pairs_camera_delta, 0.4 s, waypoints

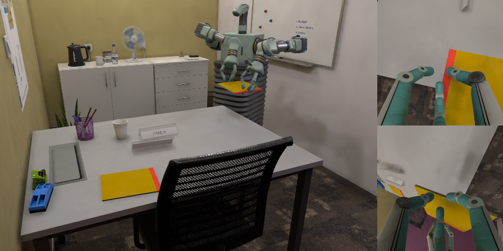R 245 -283 1852, -17 97 -18, 98 17 0, 29, tips 0 -23 147, 19 11 146, -19 11 146. L 324 -208 1661, -40 92 2, -86 -38 34, 30, tips 0 23 147, 20 -11 147, -19 -13 147. Base. Camera 625, 0 -93 -36

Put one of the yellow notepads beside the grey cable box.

R: position x=+3 y=+1 z=-6 rotation rx=-1.1 ry=+0.6 rz=-0.3 grip=+1 thumb thumb_x=+0 thumb_y=+0 thumb_z=-1 index index_x=-23 index_y=+11 index_z=-8 middle middle_x=+0 middle_y=+0 middle_z=+0 | L: position x=-4 y=-2 z=+7 rotation rx=+1.4 ry=-0.4 rz=+0.3 grip=+9 thumb thumb_x=+0 thumb_y=+0 thumb_z=+0 index index_x=+0 index_y=+0 index_z=+0 middle middle_x=-20 middle_y=+24 middle_z=-3 | base forward=-16 left=-31 turn_left=+0.0
